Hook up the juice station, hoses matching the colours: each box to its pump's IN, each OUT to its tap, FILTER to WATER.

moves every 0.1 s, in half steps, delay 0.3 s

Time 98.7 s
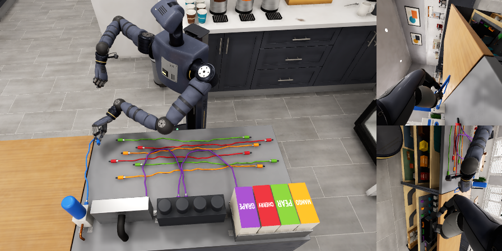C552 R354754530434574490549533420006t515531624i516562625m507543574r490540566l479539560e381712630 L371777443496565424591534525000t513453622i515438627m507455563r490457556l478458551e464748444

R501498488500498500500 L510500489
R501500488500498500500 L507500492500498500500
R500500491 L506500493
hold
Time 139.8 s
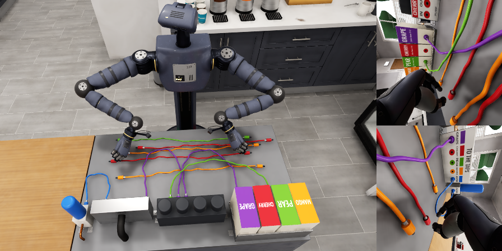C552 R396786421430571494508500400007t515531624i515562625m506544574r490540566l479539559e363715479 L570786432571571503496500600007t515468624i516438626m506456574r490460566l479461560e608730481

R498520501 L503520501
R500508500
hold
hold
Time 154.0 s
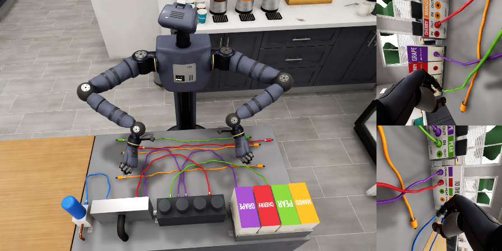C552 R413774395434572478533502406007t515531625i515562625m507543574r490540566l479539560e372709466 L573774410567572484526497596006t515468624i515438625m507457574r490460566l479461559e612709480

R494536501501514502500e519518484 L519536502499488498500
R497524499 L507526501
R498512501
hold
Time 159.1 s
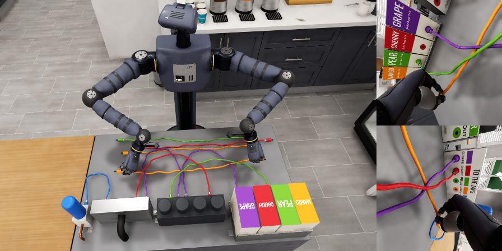C552 R411783403428569503513519403000t514548622i515565627m507545563r490543556l478541551e377712461 L584783418546587519503478597000t515463625i516445626m507455562r490457556l478458550e616709487

R492494607536498506500t507535476i512445467e481490520 L495494599532500498500t505459477i509541474e510492522
R491496610535500508500i512445468e485498516 L494496602530500499500t506456474i510544470
R493496609535500508500e486500513 L496496601528502498500
R494494606536500507500t507535477e490502511 L495494599527502496500
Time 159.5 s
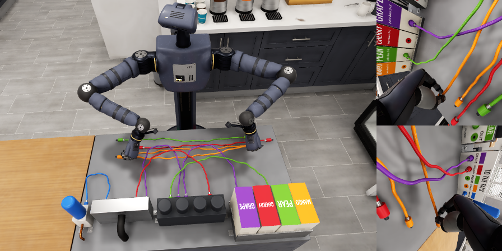C552 R409779423425564516518543411000t515548622i515565628m507545563r490543556l478541551e372708466 L583778436547579539504453588000t515463625i516445626m507455562r490457556l478458550e618706491

R499488589537496509500e498500501 L495488584522506496500
R504482560534490511500e509496487 L498480558520512495500
R512480530528482513500 L499478527515520493500
R516482501522474514500e537470461 L499480498508526490500
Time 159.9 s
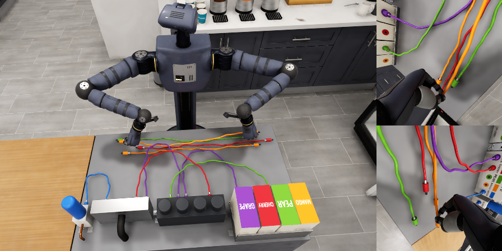C552 R408777446422554530516564425000t514548622i515565628m507545563r490543556l478541551e369708470 L581777458549569554504436577000t515462625i516444626m507455562r490457556l478458550e621705496

R522486481515468513500e544472458 L501484478504532489500t506460477i510542473
R523490469509466514500e543484460 L503488468501534488500t505463480i508539477r500499500
R527494463506466513500e544492462 L504490461499534489500t503470486i506532484m500500499r500499499l500499499
R531494457504464509500e546490466 L505494454498534490500t502478491i504524489
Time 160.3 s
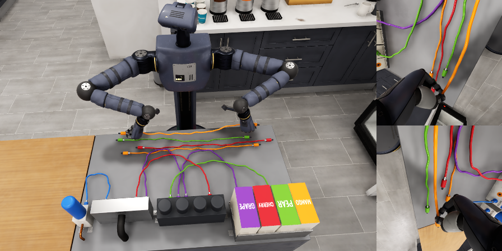C552 R409773454413540529518579442000t514548622i515565628m507545563r490543556l478541551e373705465 L581772465560560553511429569000t515462625i516444626m507455562r490457556l478458550e621704496

R536496448503462507500 L509498447498536492500
R541498441503462505500 L512498440498538496500i504525489l500500501
R550500433502462504500 L514498430497538499500
R558500425501464502500 L517498422496536502500t502475490i504527488m500500501r500500501
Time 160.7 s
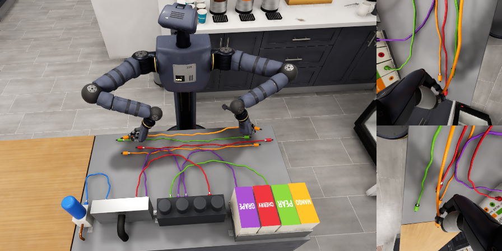C552 R415771445405531507524584451000t514548622i515565628m507545563r490543556l478541551e383702457 L583770456575555536522427565000t516462625i517444627m507455562r490457555l478457550e618703491

R563500422500466500500 L520500418495534503500e499492498
R568502422499466498500 L522502419494534505500t503471487i506531485l501501500
R573502424498466496500 L523502421494534505500t504466484i507534482
R575502428498468496500 L523502426494532505500t505463480i508538478
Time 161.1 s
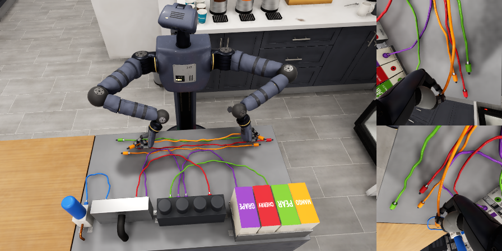C552 R425770430406528481533586461000t514548622i515565628m507545563r490543556l478541551e392701450 L586770440583554513538428558000t515463625i516444626m507455562r490457555l478457550e618703490

R579500433496468495500 L525502429494532505500t505459477i509541474
R582502438495470494500 L527502435494530507500t506456473i510544470
R587502445496470491500 L528500441494530507500t506456474
R590500447495468489500 L528498445496530506500
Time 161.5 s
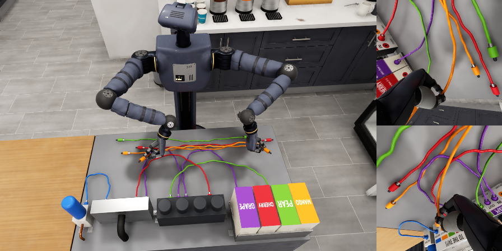C552 R441771413413529459543585469000t514548622i515565628m507545563r490543556l478541551e403700445 L591770422582557491553431550000t515463625i516445626m507455562r490457556l478458551e618702490

R591498454494468487500 L528498450499530507500t506459476i510542473
R593498459495468485500 L527500454499530507500t504466483i507536480m500500499r499500499l500499500e503498507
R596500464496470482500 L530500460499530507500t503473488i506529486m500500498r499499498l500499499e503498507
R598500470497470479500 L532500463499528507500t502478491i504524490m500500499r500499499e503500505
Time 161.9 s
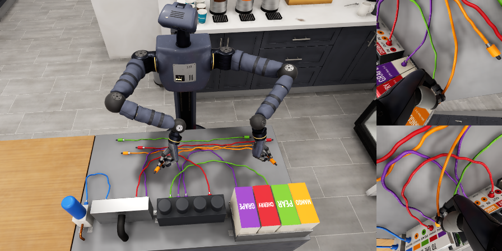C552 R460771399426532440553581477000t514548622i515565628m507545563r490543556l478541551e413702442 L596771408575560472566435539000t515462625i516445626m507455563r490457556l478458551e619703491

R597500473500472476500 L530500469502528508500
R593500477505476473500 L529502473502528508500t502477491m500500501r500501501l500501501
R583502479513484470500 L525504478502526508500
R570504481519494469500 L521508479503520507500
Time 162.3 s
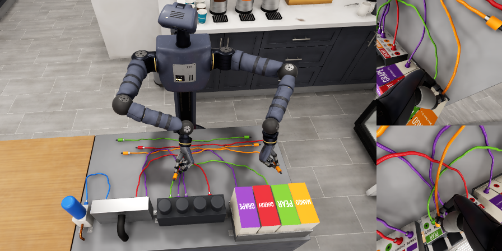C552 R482771391445537425567574488000t514548622i515565628m507545563r490543556l478541551e421704441 L602771398564563457576439524000t515462625i516445626m507455561r490456555l478457550e619703492

R555508481522500468500e519516498 L517512479503512507500
R544512480522504468500e509522500 L513516481503506507500
R531518477520506467500e503534501 L508520479503502507500
R521524473517506466500e493538503 L506524475503500505500
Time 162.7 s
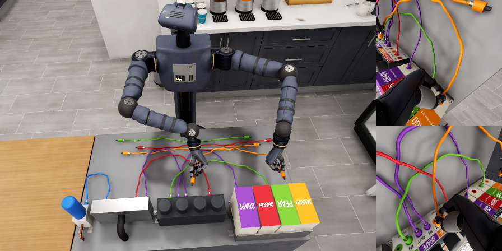C552 R501772386463553423581559502000t514548622i515565628m507545563r490543556l478541551e427709440 L607772393551568447582444509000t516463625i518445627m507455562r490457556l477458551e619705492

R511526471513504465500 L504528472500500504500
R504530470508502470500 L504530472502500504500
R501526473504500476500 L503526472
R502520479503500483500 L501520478
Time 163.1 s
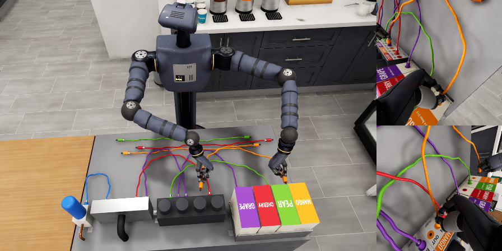C552 R509777381476571434593537506000t514548622i515565628m507545563r490543556l478541551e428714440 L610777388546572448586449506000t516463625i518445627m507455562r490457556l477458551e616707487

R500510487501500488500 L501512488
R500504496
L500500500
hold
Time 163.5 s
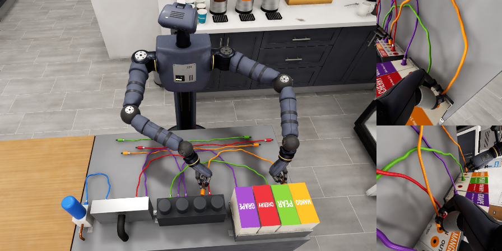C552 R510782376489578438598520506000t514548622i515565628m507545563r490543556l478541551e426722441 L610783382545573449586450505000t516463625i518445627m507455562r490457556l477458551e612711480

hold
hold
hold
R498498501
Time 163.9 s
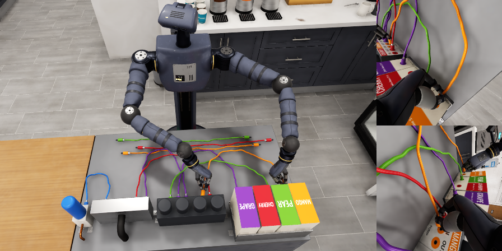C552 R510783375491578438598517506000t514548622i515565628m507545563r490543556l478541551e425723441 L611783382545573448586450505000t516463625i518445627m507455562r490457556l477458551e611712480

hold
R498500501
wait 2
R501494497 L499502498
R504490494 L500504496
R503490492 L501504493
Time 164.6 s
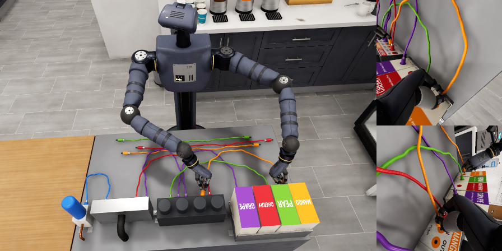C552 R510783375490578438598517506000t514548622i515565628m507545563r490543556l478541551e425723441 L610783382545573448586450505000t516463625i518445627m507455562r490457556l477458551e611712480

R501496493 L501500493
R498500492 L499498494
R498500492 L498498492
R498500492 L498498490
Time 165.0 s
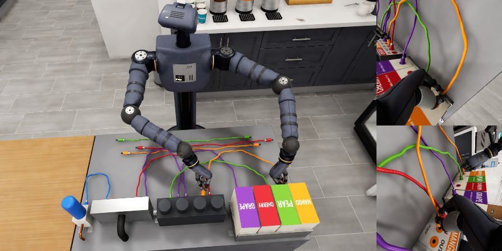C552 R510782374490578438598517506000t514548622i515565628m507545563r490543556l478541551e426722441 L611784381545573448586450505000t516463625i518445627m507455562r490457556l477458551e611712479

R498500492 L498498490
R494504492 L498496492
R490506492 L498494490t502474489i504527487l501500500
R490506492 Lt502470486i504531484
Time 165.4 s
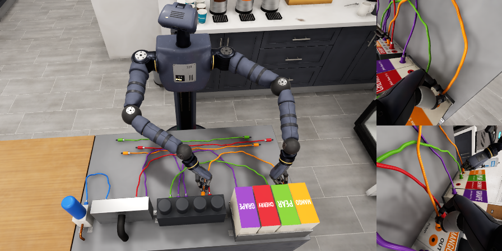C552 R510782372490578438598517506000t514548622i515565628m507545563r490543556l478541551e427723441 L611784379545573448586450505000t516463625i518445627m507455562r490457556l477458551e609713477

Lt503466483i506535481
Lt505462480i508538478
Lt505459477i508541474
R493504490 Lt506456473i510544470
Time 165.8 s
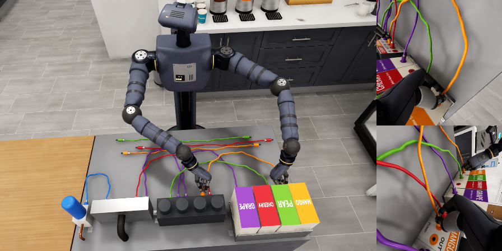C552 R510782372491578438598517507000t514548622i515565628m507545563r490543556l478541551e427723441 L610783378545573449586450505000t515463625i516445626m507455562r490457556l478458551e608713476

R488506484 L497500484
R484508474 L496500473t506456474
R481510463 L498500463
R484510457 L501502460
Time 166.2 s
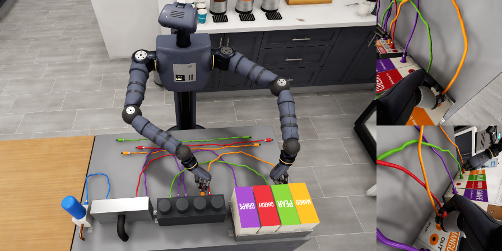C552 R509782372491578438598517507000t515548622i515565628m507545563r490543556l478541551e427723441 L610783378545573449586450505000t515462625i516445626m507455562r490457556l478458551e608713476

R483508453 L502502457
R484508450 L503502454
R486512456 L505504458t503460477i509543473
R484512457 L502508462t502465481i507539478m500501501
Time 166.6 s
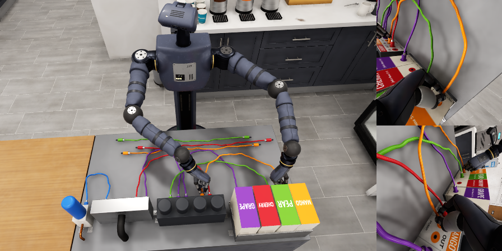C552 R508783370492578438598517508000t516549622i516566628m507545563r490543556l478541551e428725442 L610783376545574450586450505000t518461624i516445626m507455562r490457556l478458551e605715472

Lt501469485i506534482m500501502r500500501l501500501
Lt500474488i505529486
R485512458 L504508465t499479492i503524490m500500502r500501502l501501502
R488510468 L503506477t498484494i502518493m500500503r500501503l500501502e505492502
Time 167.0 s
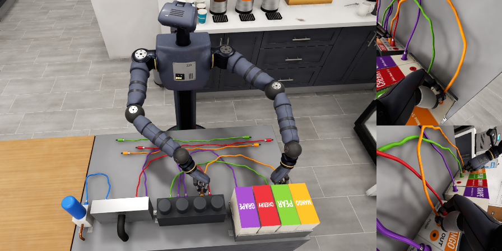C552 R508783369492578438598517509000t516549622i517566628m507545563r490543556l478541551e430725442 L610782375545574450587450504000t518461624i517445626m507455562r490457556l478458551e602715470

R489508481e488486497 L501504488t497490497i501512496m500501503r500501503l500501503e517484514
R490506489 L501502497t497490497i501511496m500501504r500501503l500501503
R493504494 L501498502
R490502493 L500498500m500500503r500501502l501500502
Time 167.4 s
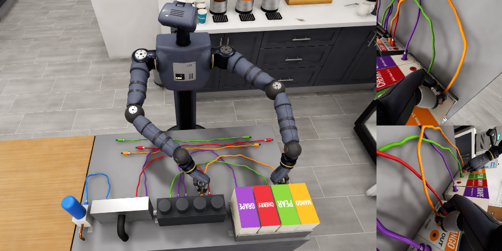C552 R508783369492578438598517509000t516549622i516566628m507545563r490543556l478541551e429725442 L610782375545573449586450505000t519462625i517445626m507456565r490458558l479459553e603715470

R492502493 L500498500
L501498502
R492502493498502501500 Lr500500501
L500500500500498500500
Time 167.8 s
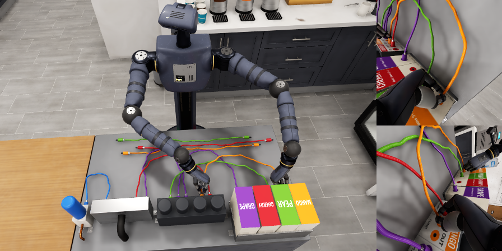C552 R508783369491578438598517508000t514549622i515566628m507545563r490543556l478541551e427723441 L610782375545573448586450505000t517463625i516445626m507457569r490459561l478460556e606713473

hold
hold
Rt507533478i511447471 L500500504t500491497
R494502496t505523487i508455479m500500502r500499502l500500501 L499500507t500495498i501508498m500500501r500500501l500501501
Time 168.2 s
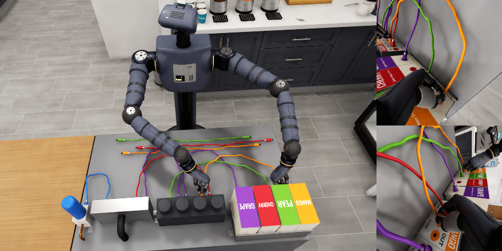C552 R508783369491578438598517508000t514549622i515566628m507545563r490543556l478541551e427723441 L610782375545573448586450506000t516462625i516444627m507456570r490459563l479460557e607712474

R494498496t502501498i503477493m500498507r500499503l501498505 L501498506t500502499i500500499m499500503r500500502l500500502
R492494497t501485502i501494497m499499507r500498508 L501494506t501508500i500494499m499500504r500500502l500501502
R487480501500504500500t501484502i500498498m499499508r500499505l500498507 L502482508t500509501i499492499r500500502l500500502
R484466508499506498500t501485502i500498498 L498468514501498502500t500506500i499493497m500500501
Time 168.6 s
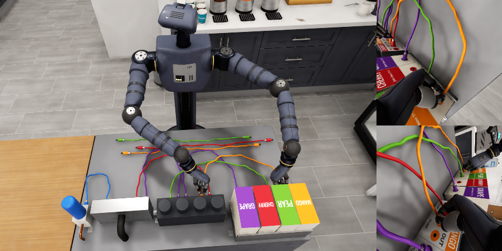C552 R508783369492578438598517508000t514549622i515566628m507545563r490543556l478541551e427723441 L610782376545572448586450506000t514460624i516445627m507456571r490459563l479460557e607712474

R475456527497512495500t500493501i500495498m500499503r500500502l500500503 L495458531498492505500t500502500
R465460547498520492500t500499500m500500502 L494460549496484506500i500499500
R455466565497528495500r500500502 L495466566494476507500
R448474574497534499500i500501500r500500502 L493474576495470509500e544474577
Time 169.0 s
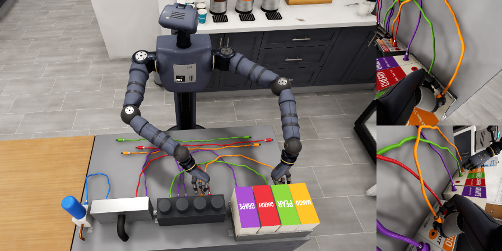C552 R507780370491578438598516506007t515532624i515564626m506544573r490541563l478539559e425721441 L611779377545573449587451506005t515468624i515439625m506456575r490459565l478461559e609710477

R443482577498538501500 L493484580495466509500e539482575
R441488573499538503500 L491488577494466507500e533488575
R441494569500538509500 L492494572494468505500
R444496565501538511500 L492496568495468503500
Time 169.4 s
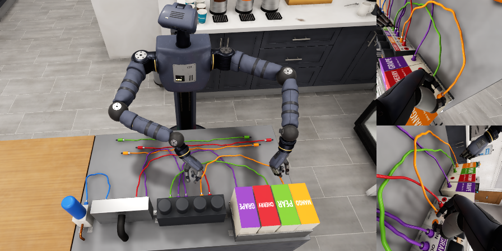C552 R497772382482577439598513487007t515531624i516562625m506543574r490541565l478539560e410718443 L609772390550574454587455522007t515469624i516438625m506457574r490459566l478461560e618705490

R447496562503538512500 L494498564495466503500
R446500560506538513500 L494498564495466503500
R445502558507538515500 L494498562496466500500
R445504556507536515500e504494498 L495500560496468500500
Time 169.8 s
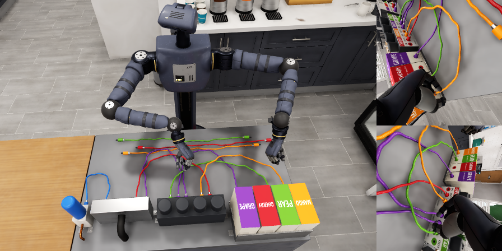C552 R484770397463575445591516461007t515531624i516562625m506544575r490541566l479539560e402718446 L608770407557573463580460544006t515468624i516438625m506457574r490459566l478461560e624704505

R444504555509536516500 L494502558496468500500
R445504552511536515500 L496504557496468500500
R447506551513536514500 L495506555497468499500
R446508549513536514500 L494506554497468497500
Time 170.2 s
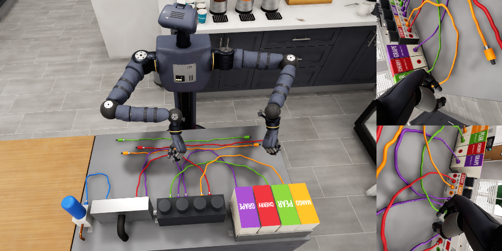C552 R472770410444573460575525439007t515531624i516562625m506544575r490541566l479539560e401718447 L607769420564572475567463564006t515468624i516438625m506457574r490459566l478461560e626706515

R447510547516534515500e499486498 L495506551497468497500
R446510545517534512500e497462497 L496508548497468497500
R446510540517536512500e497456497 L495510546497468497500
R445512539516536510500e492464502 L494512545497468497500
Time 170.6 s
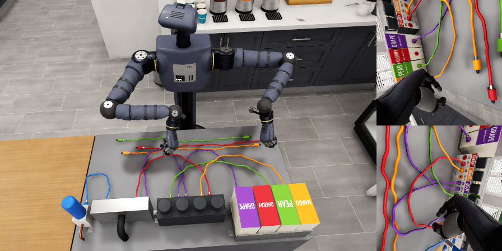C552 R460771422430569482555536424007t515531624i516562625m506544575r490541566l479539560e400719447 L606770433569571488550464579006t515468624i516438625m506457574r490459566l478461560e627708521

R444516537515534509500e486462504 L495514542497468497500
R441520534514534507500e484462508 L496518539494468496500
R440526528506536504500e476466511 L496524535492468497500
R443528524496536502500e477476513 L498530529488468497500
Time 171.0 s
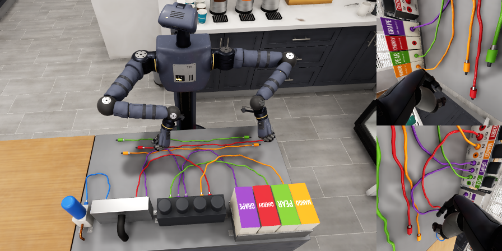C552 R448773432423563509531548418007t515531624i516562625m506544575r490541566l479539560e399711447 L605772444572570503529466590006t515468624i516438625m506457574r490459566l478461560e627708523

R456528518483528501500e476492511 L498530521484474499500
R468526512471518500500e486510509 L498528514482482499500
R482522508465510501500e495514503 L500522509481490498500
R488518508463506502500 L501520506481494498500
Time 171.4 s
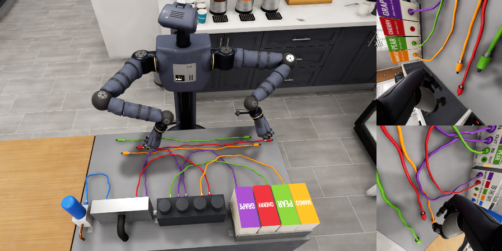C552 R435778439427561531507552415007t515531624i516562625m506544575r490541566l479539560e394704449 L604777451571569515506472596006t515468624i516438625m506457574r490459566l478461560e627709520

R494512505462504500500 L501514502482496499500
R495512504462502500500 L499514503482498499500
R498510505468502502500 L499510503484498499500
R500508504472502502500 L499508503487500500500
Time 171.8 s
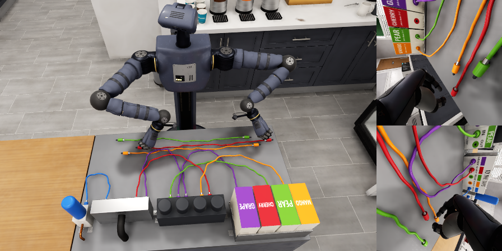C552 R430783441429567523498531405007t515531624i516562625m506544575r490541566l479539560e392707450 L604782454570570512497486599006t515468624i516438625m506457574r490459566l478461560e627711518

R501506502478500501500 L500506500491500500500
R501504502485500500500 L501504502496500500500
L500502500497500499500
hold
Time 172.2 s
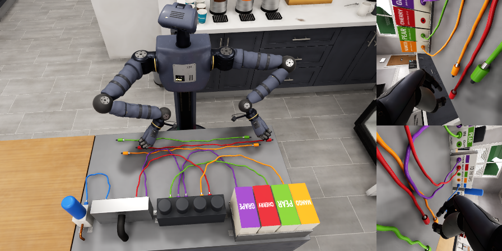C552 R430785441430571507497507400007t515531624i516562625m506544575r490541566l479539560e395711449 L604785454570571505495498600006t515468624i516438625m506457574r490459566l478461560e627712519

hold
hold
R502512504501498502500 L500512500500498500500
R503524507e515512493 L498524501
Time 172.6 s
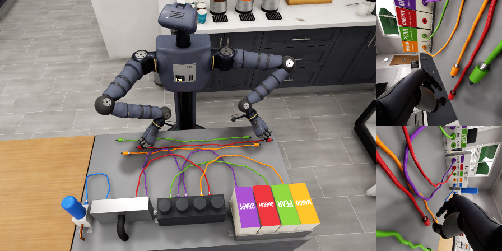C552 R430786441430571503497500400007t515531624i516562625m506544575r490541566l479539560e396713448 L604785454571571503495500600006t515468624i516438625m506457574r490459566l478461560e627712519

R503534505500498500500 L500536500500498500500
R502536504 L501538497
R499530503 L500532500
R496520502 L501520502
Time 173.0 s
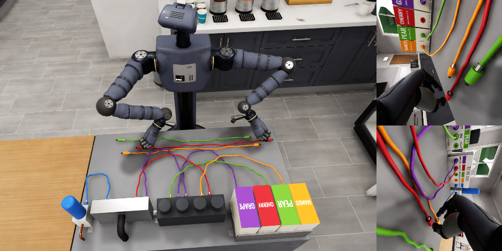C552 R430789442429570502498500400007t515531624i516562625m506544575r490541566l479539560e397714448 L604789454571571504494500600006t515468624i516438625m506457574r490459566l478461560e626713517

hold
L502502499
R500500500
L500500500
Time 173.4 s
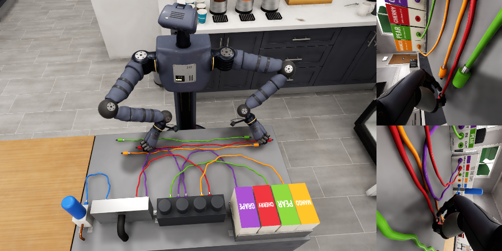C552 R430795442429570502498500400007t515531624i516562625m506544575r490541566l479539560e398718448 L604795454571571504494500600006t515468624i516438625m506457574r490459566l478461560e626715513

hold
hold
Rt500504500i500498500 Lt500496500i500503500
Rt500505500i500497500 Lt500495500
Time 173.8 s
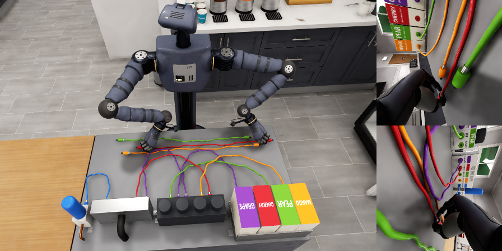C552 R430795442429571502498500400007t515531624i516562625m506544575r490541566l479539560e398718448 L604795454571571504494500600006t515469624i516438625m506457574r490459566l478461560e626715513

Lt500495500i500504500
Rt500501500i499500500 Lt500499500i500501500
Rt501507498i501494498m500500499r500500499l500500499 Lt501493498i501506498m500500499r500500499l501500499
Rt500508498i501492498m500500497r500500498l500500498 Lt501492498i501507498m500500498r500500498l501500498
